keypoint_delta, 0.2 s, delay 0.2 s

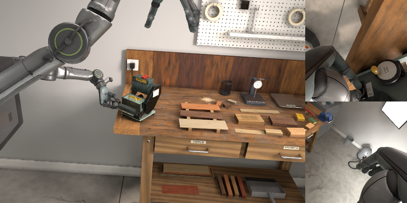R 66 201 950, 0 100 0, 100 0 -3, 114, tips 18 -13 147, 25 124 148, 5 125 149, -15 125 145, -33 123 122. L -153 856 1663, 79 3 -61, 15 -98 14, 0, tips 12 -48 145, 20 -64 146, 8 -53 75, -12 -51 66, -26 -50 61. Camera 1816, 3 44 90, 100 -6 0

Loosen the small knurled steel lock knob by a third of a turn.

R504502496500499501500500501 L522497488500498501493493491t510472487i506527485m500500500r500500500l501501501
